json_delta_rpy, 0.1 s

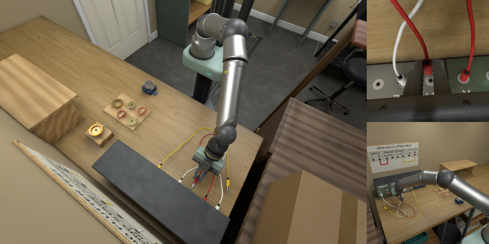R 714 382 60, 57 0 -82, 0 100 0, 12. Base. Camera 895 378 742, -45 -24 -86, -55 83 6

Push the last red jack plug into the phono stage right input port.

{"arm": {"position": {"x": 5.3, "y": -0.2, "z": 0.1}, "grip": 0.00}}
